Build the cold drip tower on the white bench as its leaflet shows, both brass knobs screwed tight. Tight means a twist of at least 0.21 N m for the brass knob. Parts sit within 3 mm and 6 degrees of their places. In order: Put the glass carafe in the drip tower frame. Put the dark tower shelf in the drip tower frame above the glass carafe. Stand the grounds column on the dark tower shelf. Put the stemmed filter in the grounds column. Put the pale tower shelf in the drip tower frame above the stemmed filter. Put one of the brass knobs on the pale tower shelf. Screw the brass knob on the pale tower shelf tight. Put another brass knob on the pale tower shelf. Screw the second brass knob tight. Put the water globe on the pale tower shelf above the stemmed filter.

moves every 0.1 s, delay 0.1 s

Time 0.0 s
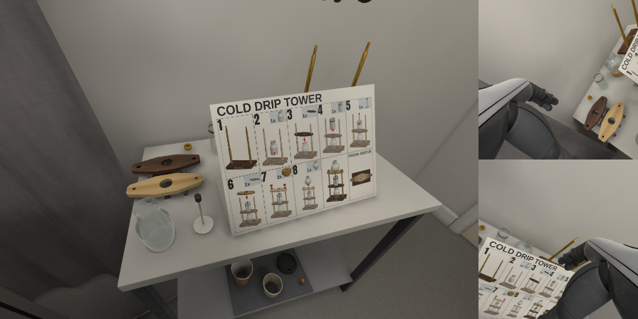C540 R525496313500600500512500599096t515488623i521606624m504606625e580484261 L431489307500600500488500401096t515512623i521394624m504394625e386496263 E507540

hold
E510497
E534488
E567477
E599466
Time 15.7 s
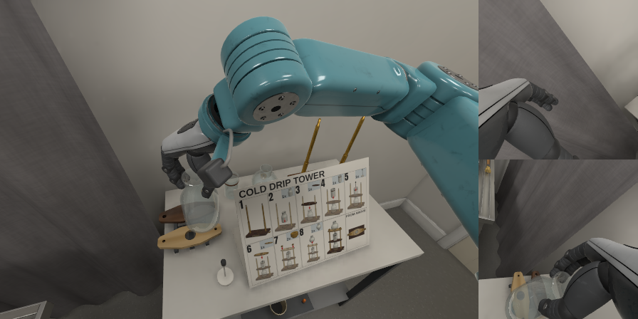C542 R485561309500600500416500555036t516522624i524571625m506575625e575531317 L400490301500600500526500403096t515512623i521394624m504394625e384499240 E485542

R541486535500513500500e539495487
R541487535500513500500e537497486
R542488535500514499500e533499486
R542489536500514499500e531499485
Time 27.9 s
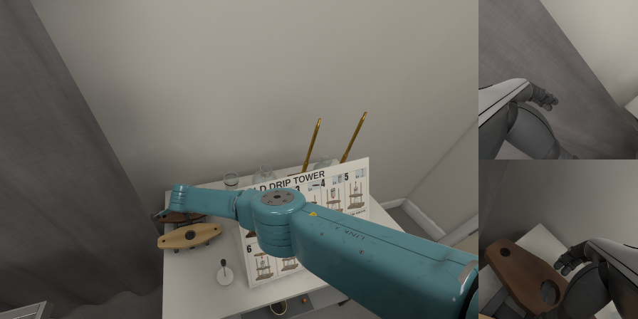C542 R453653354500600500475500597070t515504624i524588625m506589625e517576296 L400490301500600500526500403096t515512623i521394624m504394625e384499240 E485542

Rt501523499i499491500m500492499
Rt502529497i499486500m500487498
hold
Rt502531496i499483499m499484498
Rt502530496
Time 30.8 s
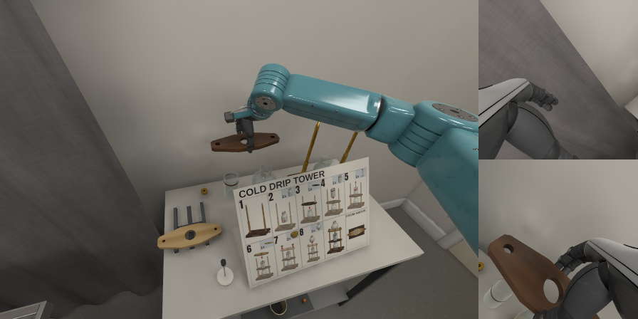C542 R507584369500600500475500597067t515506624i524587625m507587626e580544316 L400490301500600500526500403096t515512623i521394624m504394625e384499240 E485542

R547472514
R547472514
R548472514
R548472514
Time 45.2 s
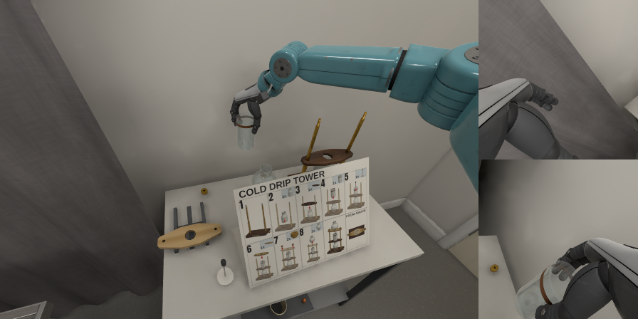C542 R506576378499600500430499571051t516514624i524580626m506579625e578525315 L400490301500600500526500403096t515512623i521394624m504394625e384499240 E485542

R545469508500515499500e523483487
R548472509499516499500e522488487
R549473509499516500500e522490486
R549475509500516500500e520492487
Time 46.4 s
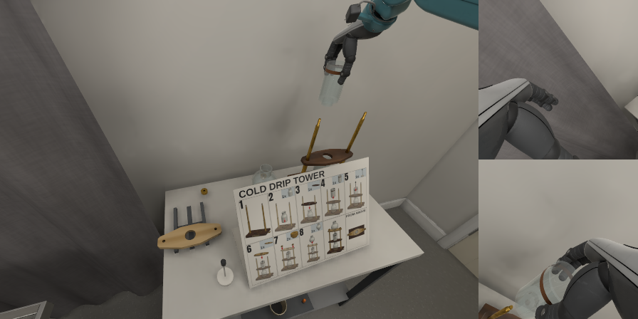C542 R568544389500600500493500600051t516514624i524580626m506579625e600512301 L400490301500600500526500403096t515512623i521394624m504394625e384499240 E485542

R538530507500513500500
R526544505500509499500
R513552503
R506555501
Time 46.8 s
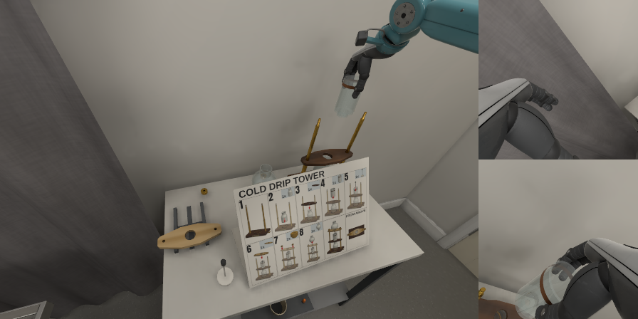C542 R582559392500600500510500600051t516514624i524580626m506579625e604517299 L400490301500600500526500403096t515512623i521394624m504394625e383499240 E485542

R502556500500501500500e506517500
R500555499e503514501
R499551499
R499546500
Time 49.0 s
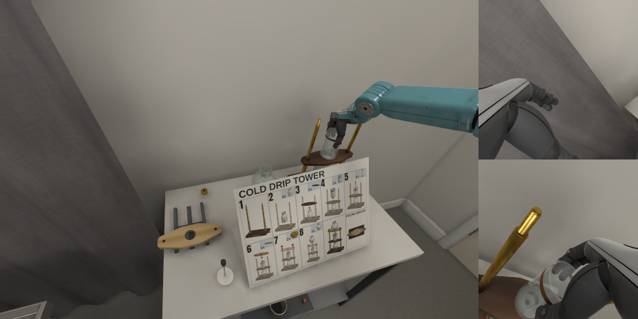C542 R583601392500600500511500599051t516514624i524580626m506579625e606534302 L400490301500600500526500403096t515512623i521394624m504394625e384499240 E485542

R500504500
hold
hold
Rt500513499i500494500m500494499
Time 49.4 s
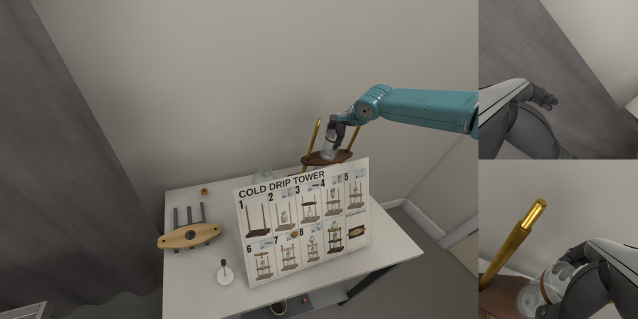C542 R583603392500600500511500599051t516514624i524580626m506579625e606534302 L400490301500600500526500403096t515512623i521394624m504394625e384499240 E485542

Rt500499500i500499500m500499500
Ri500501500m500501500
Rt500499500i500502500m500502500
Rt500499500i500503500m500503500
R500500500t500498500i500503500m500503500
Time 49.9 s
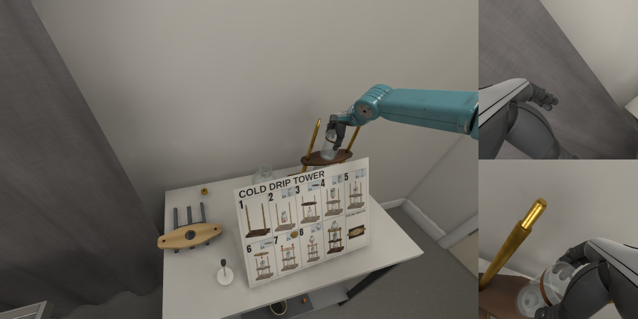C542 R583603392500600500511500599055t515511625i524581626m506581625e606534302 L400490301500600500526500403096t515512623i521394624m504394625e384499240 E485542

Rt500492500i500508500m500508500
Rt500492500
Rt500494500
Rt500498500
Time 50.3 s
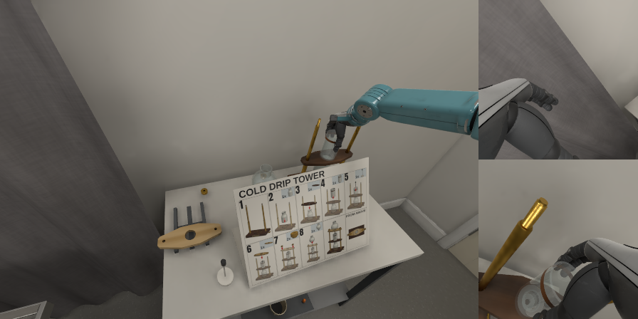C542 R583603392500600500511500599070t515504625i524589626m506589625e606535302 L400490301500600500526500403096t515512623i521394624m504394625e384499240 E485542

R500494500
R500480500
R500465499
R499453499500499500500
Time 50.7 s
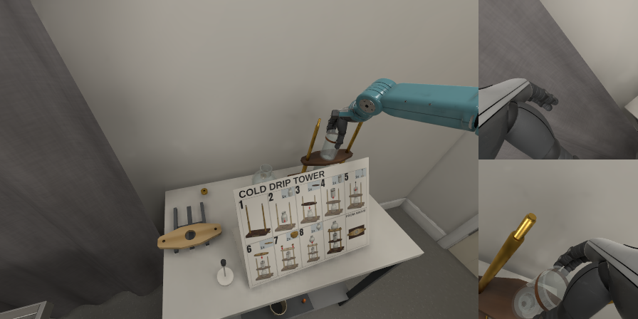C542 R583598392500600500511500599071t515503625i524590626m506589625e606533301 L400490301500600500526500403096t515512623i521394624m504394625e384499240 E485542

R495448498500498500500e503481495
R488448494500495500500e501480495
R478454490500491500500t500503500i500497500m500496500e501481494
R467466485500486500500t500509500i500491500m500490500
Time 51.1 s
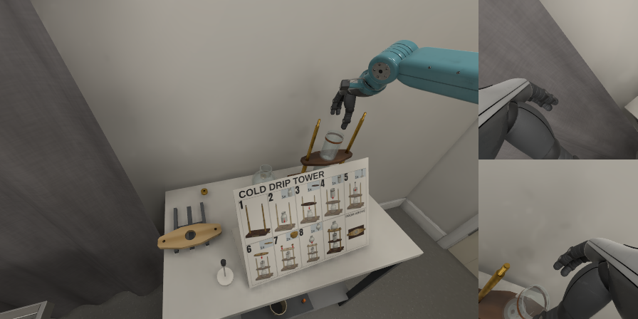C542 R579576390500600500505500600071t515503625i524590626m506589625e608526299 L400490301500600500526500403096t515512623i521394624m504394625e383499240 E485542

R459479481500482500500t500511500i500489500m500488500
R455494479499481500500t500510500i500489500m500488500
R454504478499481500500t500510500i500488500m500488500
R454508479500480500500t500509500i500495500m500495500
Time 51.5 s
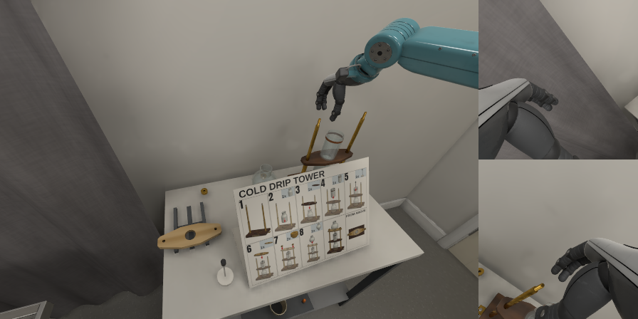C542 R562569382500600500480500598048t515514625i524578626m506576625e608523298 L400490301500600500526500403096t515512623i521394624m504394625e384499241 E485542

R455509478500480501500t500509500i500494500m500495500e496501504
R456510477499481501500t500503499i500496499m500497499e494499505
R457510475499481500500i500498500m500499500e493500506
R458510474500480500500t500502500i500498500m500499500e493500506
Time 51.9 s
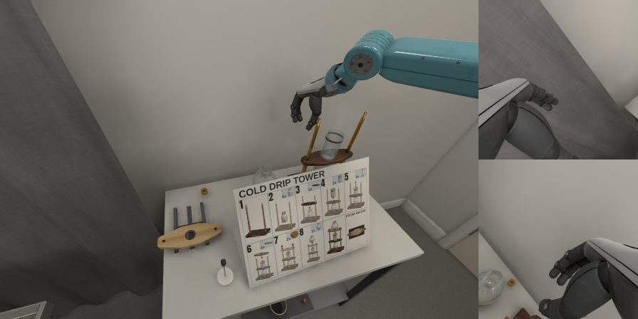C542 R543573372500600500453500589032t515523624i524570625m506569625e607523299 L400490301500600500526500403096t515512623i521394624m504394625e384499240 E485542

R460510472500480501500t501510498i499495499m500496499
R463509470500481501500t500502500i500499500m500499500
R465510468499481500500m500501500
R466510467499481500500
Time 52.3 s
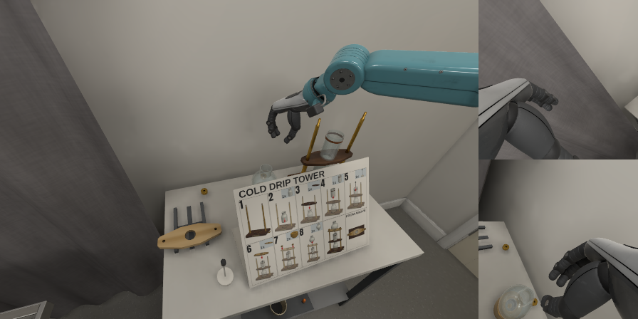C542 R527577360500600501430500572025t516527623i524567625m506568625e604524302 L400490301500600500526500403096t515512623i521394624m504394625e384499240 E485542

R467510465500481501500e492501506
R469509463500480501500e493500505
R472510461499480500500e492501506
R474511459499481500500e492502506
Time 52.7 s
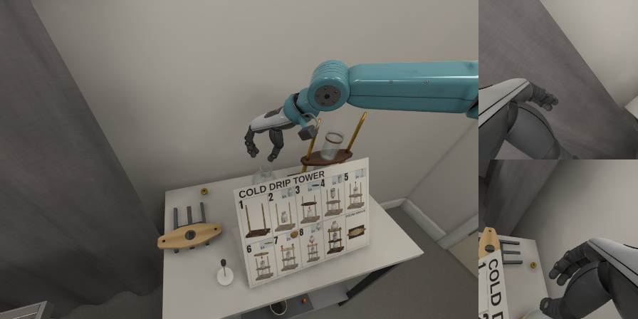C542 R513581345500600501413500549030t515525624i524569626m506570625e601524304 L400490301500600500526500403096t515512623i521394624m504394625e384499240 E485542

R475509458500481500500
R476509456500481500500
R477512455499480500500
R477516455499480501500
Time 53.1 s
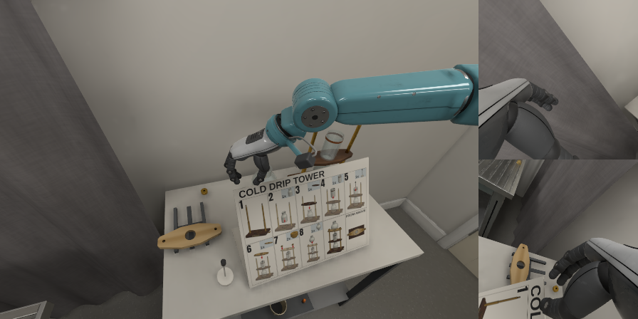C542 R502586325501600500402500519030t515525624i524569626m506570625e595526308 L400490301500600500526500403096t515512623i521394624m504394625e384499240 E485542

R478522457500481501500
R480530460500483500500e477511513
R483538464499485500500e475514513
R486544471499488500500
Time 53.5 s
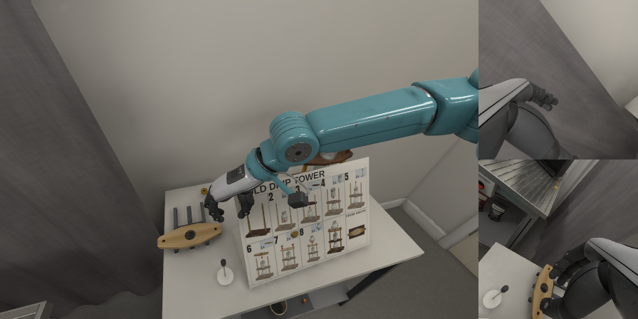C542 R494596309500600501400500497030t515525624i524569626m506570625e589528312 L400490301500600500526500403096t515512623i521394624m504394625e384499240 E485542

R490547479500491500500
R494548487500495500500
R496543493500497501500
R498533497
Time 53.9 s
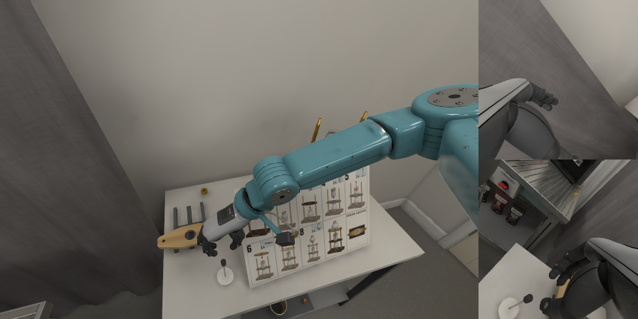C542 R490615301501600500401501485030t515525624i524569626m506570625e580538316 L400490301500600500526500403096t515512623i521394624m504394625e384499240 E485542

R500522499
R501510499500500500500
hold
hold
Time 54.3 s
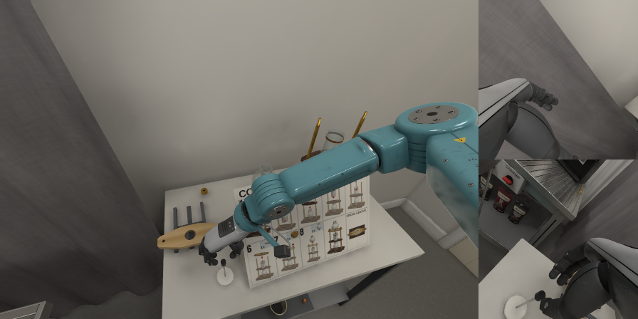C542 R490623300500600500401500484030t515525624i524569626m506570625e578546316 L400490301500600500526500403096t515512623i521394624m504394625e384499240 E485542

R499511501i500499500
R499521502t500503500i500497500m500498500e494510500
R500524501t500501500
R500519501t500506500i500494500m500493500
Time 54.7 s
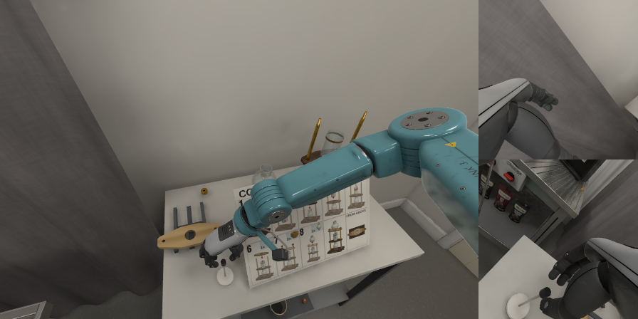C542 R490629301500600500401500484027t515526624i524567626m506569625e577548316 L400490301500600500526500403096t515512623i521394624m504394625e384499240 E485542

R500512500t500503500i500494500m500495500
Rt500503500i500494500m500495500
Rt500503500m500496500
Ri500496500m500495500
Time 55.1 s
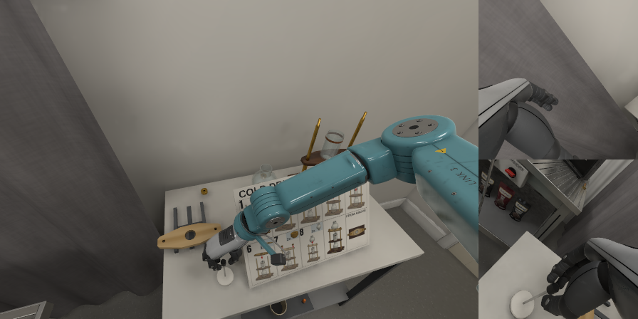C542 R490633301500600500401500484018t515529624i524561626m506563625e576552316 L400490301500600500526500403096t515512623i521394624m504394625e384499240 E485542

Rt500503500i500494500m500495500
Rt500503500i500494500m500495500
Rt500504500i500493499m500495500
Rm500495500
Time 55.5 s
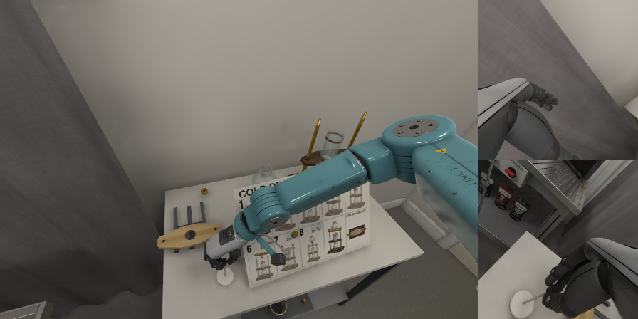C542 R490633301500600500401500484009t516532624i524555626m506557625e576552316 L400490301500600500526500403096t515512623i521394624m504394625e384499240 E485542

Rt500502499i499498499m500499499
Rt500508498i498497499m500497498
Rt501513496i498495498m499495497
Rt501514496i498494498m499494497
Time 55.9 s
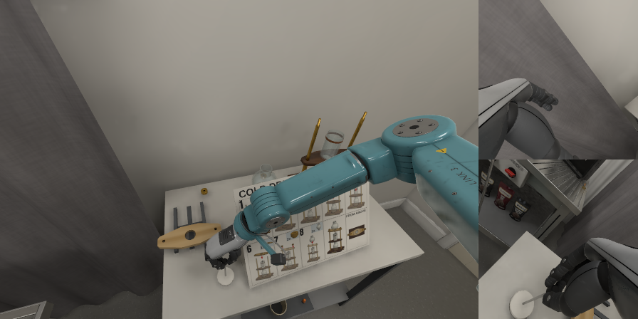C542 R490633301500600500401500484006t515533624i524553625m507556625e576552316 L400490301500600500526500403096t515512623i521394624m504394625e384499240 E485542

Rt501514496i498492498m499493497
Ri498492497
hold
hold
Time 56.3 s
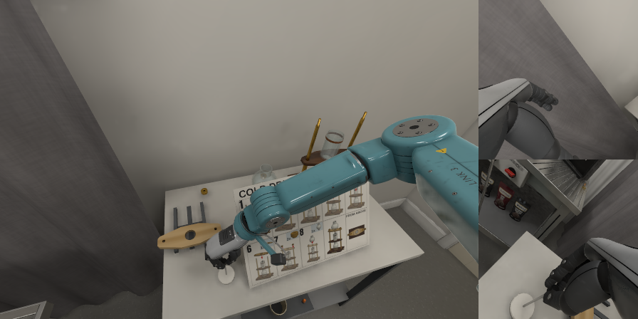C542 R490633301500600500401500484005t515535624i523552626m506555625e576552316 L400490301500600500526500403096t515512623i521394624m504394625e384499240 E485542

R500485500
R500469500
R500455500
R500449500
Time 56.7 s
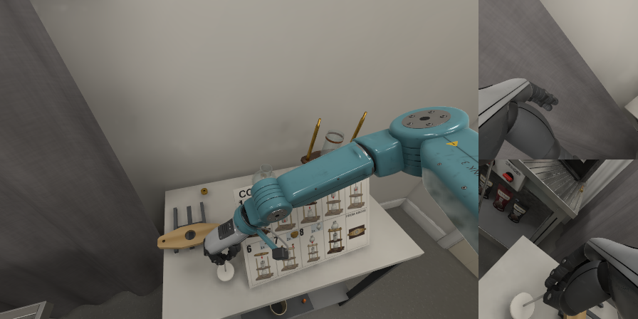C542 R490625301500600500401500484004t515535624i523552625m506555625e578548316 L400490301500600500526500403096t515512623i521394624m504394625e384499240 E485542

R500445500e506463498
R500444500e506462496
R500444500e508466495
R501445501e509469493
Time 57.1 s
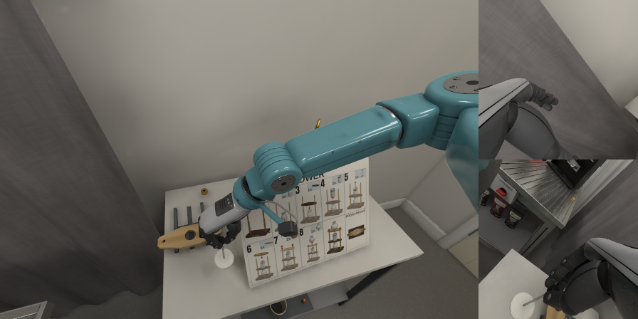C542 R490602302500600500401500484004t515535624i523552625m506555625e581533316 L400490301500600500526500403096t515512623i521394624m504394625e383499240 E485542

R505446505500502500500
R508446509500504500500
R514451512499506499500
R519452519499507500500
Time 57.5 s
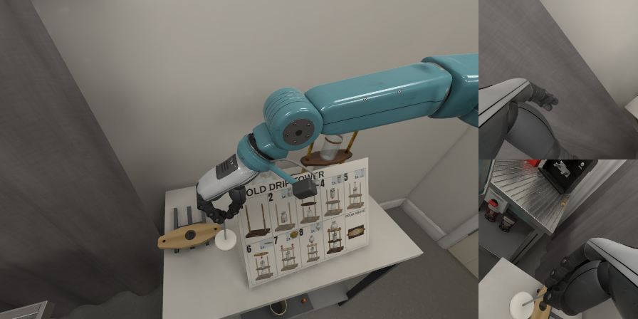C542 R493577305500600500401500489004t515535624i523552625m506555625e588520311 L400491301500600500526500403096t515512623i521394624m504394625e383500241 E485542

R525458525500510500500
R529464529500512500500e525491482
R533471532500513499500e525495482
R535477535500515499500e525499482
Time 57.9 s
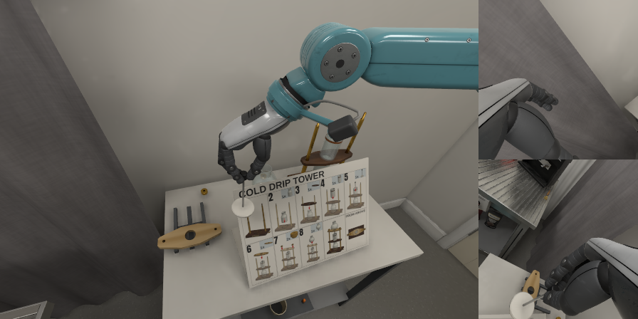C542 R503562315499600500400499503004t515535624i523552625m506555625e597517305 L400490301500600500526500403096t515512623i521394624m504394625e383499240 E485542

R537482537500515500500e522501483
R538485538500516500500e519503485
R538486538500516499500
R538487538500516499500
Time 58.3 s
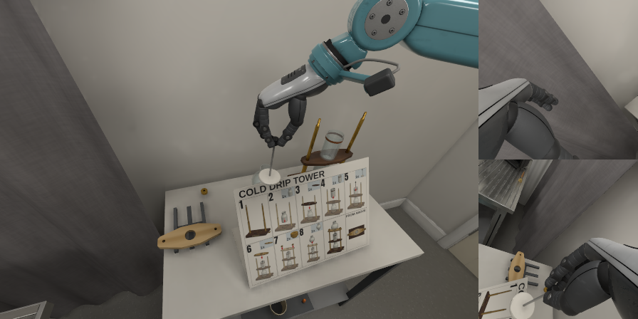C542 R519554330499600500403499525004t515535624i523552625m506555625e606518298 L400490301500600500526500403096t515512623i521394624m504394625e384499240 E485542

R538487538501515500500
R538486538501516500500
R539486537500516499500
R538487538500516499500e502496496
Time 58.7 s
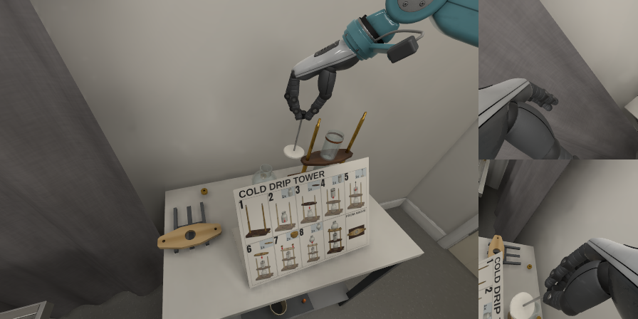C542 R535549346499600500412499547004t515535624i523552625m506555625e611520294 L400490301500600500526500403096t515512623i521394624m504394625e384499240 E485542

R538487538500516499500e500495498
R538486537501516499500e498495500
R538487537501515500500t500514495i499494498e495495504
R538488538501516500500e493494505
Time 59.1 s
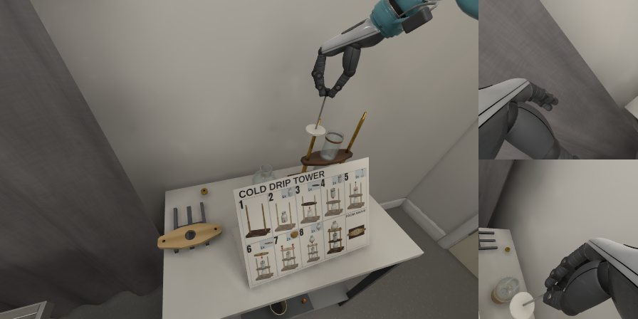C542 R551543362500600500425500566004t515535624i523552625m506555625e611518293 L400490301500600500526500403096t515512623i521394624m504394625e384499240 E485542

R538489539500516499500
R539492538500516499500
R538501538501516499500
R536512537501515499500
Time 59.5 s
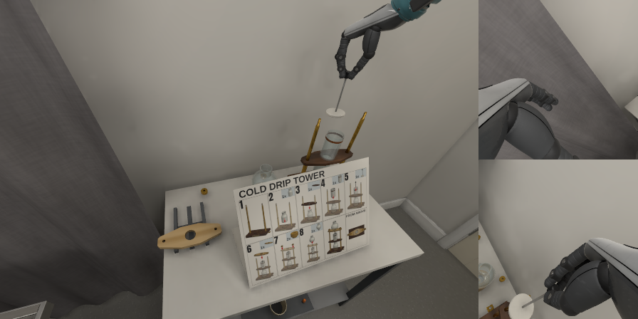C542 R568539378499600499442500581004t515535624i524552626m506556625e607516296 L400490301500600500526500403096t515512623i521394624m504394625e384499240 E485542

R531526532501513499500
R525538525501510499500
R516544517501507500500e503515503
R509544510501504500500e506514500
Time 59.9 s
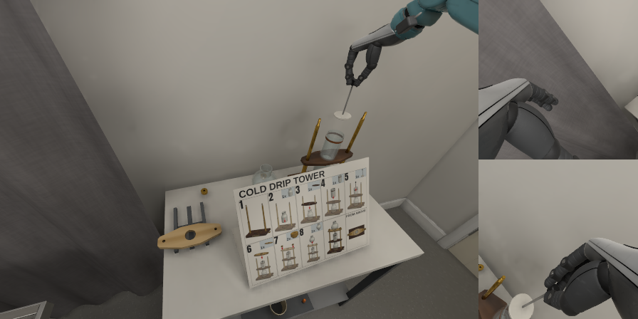C542 R581554390500600499457500590004t515535624i524552626m506556625e604521301 L400490301500600500526500403096t515512623i521394624m504394625e384499240 E485542

R504535505
R502525501500501500500t501512496m500492496
R500513500
hold
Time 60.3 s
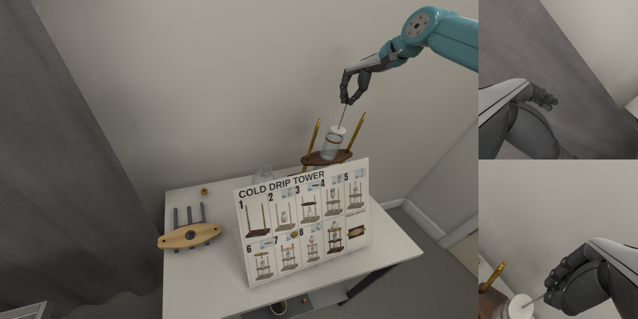C542 R582565392500600500459500591004t515535624i524552626m506556625e605525301 L400490301500600500526500403096t515512623i521394624m504394625e383499240 E485542

hold
R500500500
hold
R500501500
R500503501
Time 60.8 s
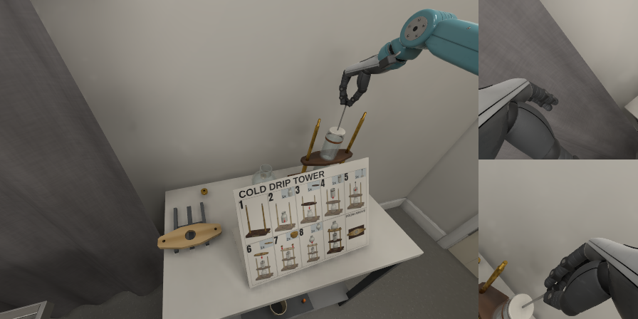C542 R582565392500600500459500591004t515535624i524552626m506556625e605525301 L400490301500600500526500403096t515512623i521394624m504394625e383499240 E485542

R500505502
R500505501
R500504500
R500505500
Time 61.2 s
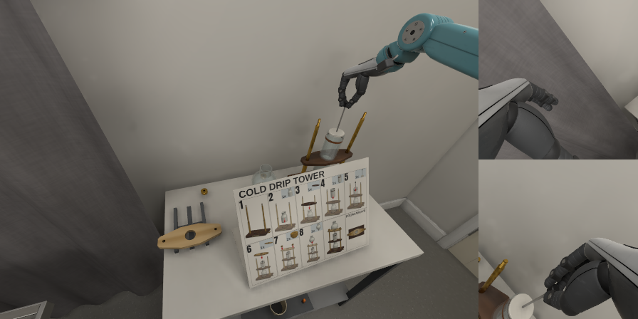C542 R582567392500600500459500591004t515535624i524552626m506556625e605526301 L400490301500600500526500403096t515512623i521394624m504394625e383499240 E485542

R500505500
R500505500
R500505500
R500505500
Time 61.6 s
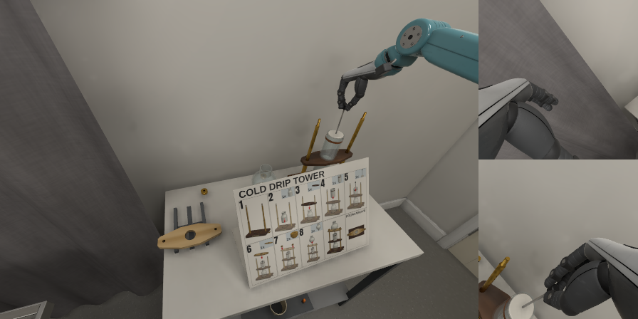C542 R582569392500600500459500591004t515535624i524552626m506556625e606527301 L400490301500600500526500403096t515512623i521394624m504394625e383499240 E485542

R500505500
R500505500
R500504500
hold
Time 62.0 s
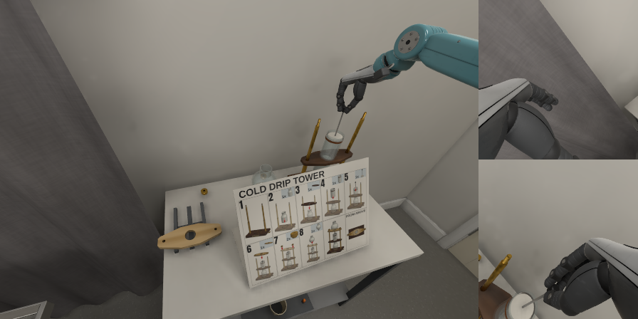C542 R582572392500600500459500591004t515535624i524552626m506556625e606528301 L400490301500600500526500403096t515512623i521394624m504394625e383499240 E485542

hold
hold
R500512500
R500524500
R500532500
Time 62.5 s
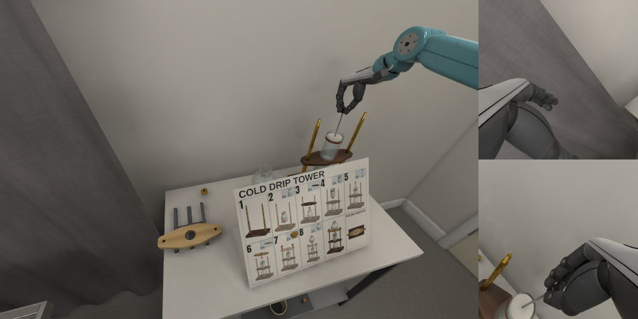C542 R582573392500600500459500591004t515535624i524552626m506556625e606529301 L400490301500600500526500403096t515512623i521394624m504394625e384499240 E485542

R500533500
R500529500
R500522500e500505500
R500516500
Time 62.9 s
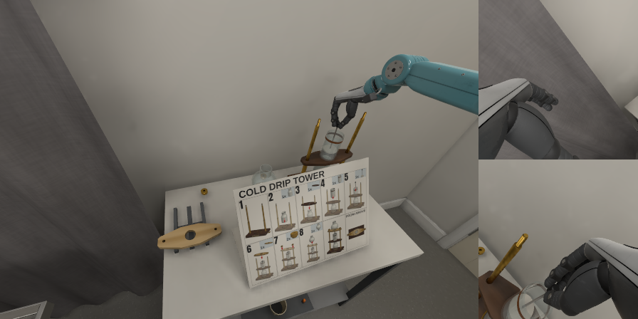C542 R582587392500600500459500591004t515535624i524552626m506556625e607534301 L400490301500600500526500403096t515512623i521394624m504394625e383499240 E485542

R500512500
R500508500
hold
hold
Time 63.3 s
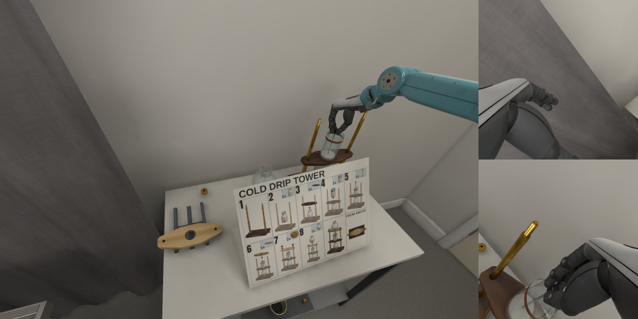C542 R582592392500600500459500591004t515535624i524552626m506556625e607535301 L400490301500600500526500403096t515512623i521394624m504394625e384499240 E485542

Rt501510497i499495498m500494497
R500499500t500503499i500498499m500498499
Rt500499500i500501500m500501500
Rt500499500i500502500m500501500
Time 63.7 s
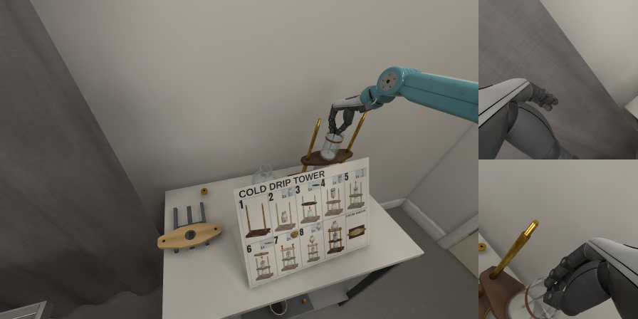C542 R582592392500600500459500591005t515535624i525552625m506556625e607535301 L400490301500600500526500403096t515512623i521394624m504394625e384499240 E485542

Rt500498500i500502500m500502500
Rt500498500i500503500m500502500
Rt500494500i500507500m500506500
Rt500491500i500513500m500510500
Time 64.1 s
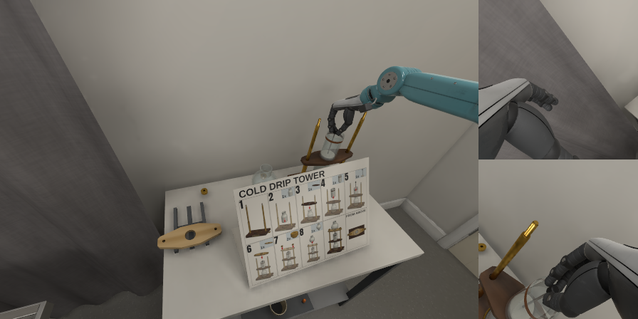C542 R582592392500600500459500591010t515532624i525555626m506558626e607535301 L400490301500600500526500403096t515512623i521394624m504394625e384499240 E485542

Ri499512500
Rt500496500m500505500
Rt501500500i499503500
R500489500t500502500
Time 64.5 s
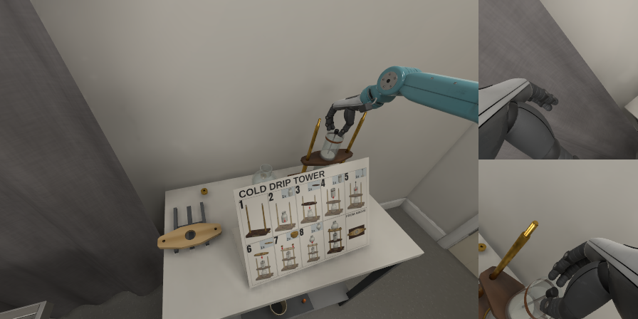C542 R582591392500600500459500591029t515524624i524568626m506568626e607535301 L400490301500600500526500403096t515512623i521394624m504394625e384499240 E485542

R500475500
R496460499
R491452498t500499500i500501500m500501500
R478456497500501500500t500493500i500507500m500507500e496479501
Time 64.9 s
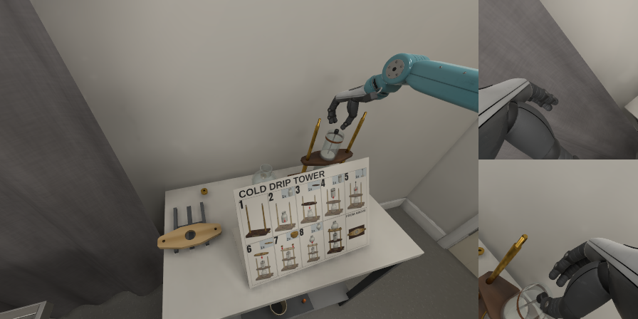C542 R581582392500600500459500591027t515526624i523568626m506568626e607532301 L400490301500600500526500403096t515512623i521394624m504394625e384499240 E485542

R463469495t500487500i500512500m500512500e492481502
R453488493500501499500t500483500i500516500m500516500e491486504
R449506492500502499500t500482500i500517500m500517500
R449517493500502500500t500482500i500517500m500518500
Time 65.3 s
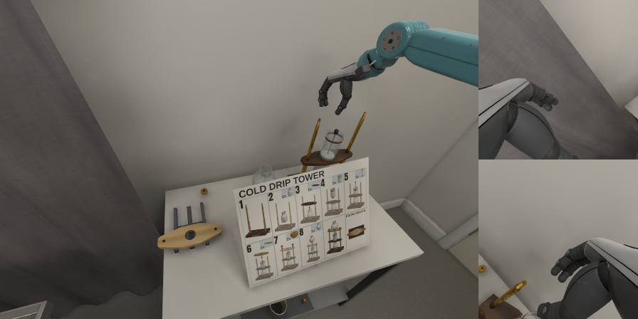C542 R568569390500600500460500592050t515515624i524579626m506579626e604525302 L400490301500600500526500403096t515512623i521394624m504394625e384499241 E485542

R450523492t500486500i500513500m500514500
R450524492500501501500m500508499
R450524492500502501500e479499513
R451525490500502500500e477498513
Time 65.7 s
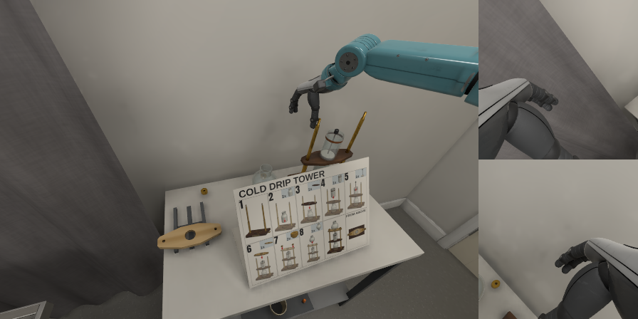C542 R544579386500600500463500593087t515496624i524598626m506598625e596524307 L400490301500600500526500403096t515512623i521394624m504394625e384499240 E485542

R452524488500502500500e475499513
R453525485
R453525483500501501500
R454526481500502500500
